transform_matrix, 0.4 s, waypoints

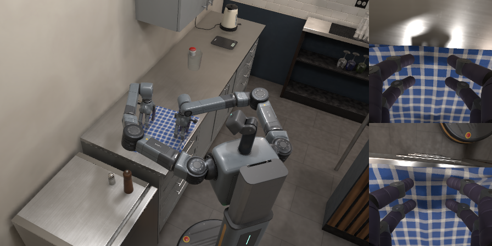R 567 114 947, 0 0 -100, -78 62 0, 56, tips 22 -37 176, 22 37 176, -22 37 176, -22 -38 176. L 706 307 972, -1 0 -100, 80 -60 -1, 55, tips 22 37 175, 22 -37 176, -22 -38 176, -22 38 176. Camera -801 677 2449, 67 -28 -69, -33 -94 7
right matrix: -0.625 -0.781 -0.004 0.567 -0.781 0.625 -0.001 0.114 0.003 0.002 -1.000 0.947; gripper: 0.056; thumb: 0.022 -0.037 0.176; index: 0.022 0.037 0.176; middle: -0.022 0.037 0.176; ring: -0.022 -0.038 0.176
left matrix: 0.602 0.798 -0.006 0.706 0.798 -0.602 0.004 0.307 0.000 -0.007 -1.000 0.972; gripper: 0.055; thumb: 0.022 0.037 0.175; index: 0.022 -0.037 0.176; middle: -0.022 -0.038 0.176; ring: -0.022 0.038 0.176

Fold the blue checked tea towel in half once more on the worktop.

right matrix: -0.625 -0.781 -0.005 0.567 -0.781 0.625 -0.001 0.114 0.004 0.003 -1.000 0.946; thumb: 0.022 -0.038 0.176; index: 0.022 0.038 0.176
left matrix: 0.620 0.785 0.001 0.716 0.785 -0.620 0.001 0.300 0.002 0.000 -1.000 0.946; gripper: 0.056; index: 0.022 -0.038 0.176; middle: -0.022 -0.038 0.175
